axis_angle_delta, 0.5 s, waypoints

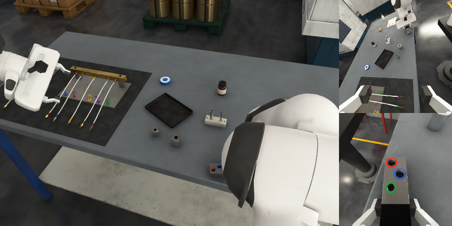R 519 -343 18, -7 70 -71, 99 10 0, 38. L 551 223 308, 21 -81 -55, -92 3 -40, 80. Camera -16 -275 824, 68 18 -71, 20 -98 -6

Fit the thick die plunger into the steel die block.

right position: 1.5 -0.2 5.7; rotation: 0.27 -0.96 -0.04 5.9; gripper: 2.8
left position: 4.9 -11.1 -4.2; rotation: -0.32 0.77 0.54 7.3
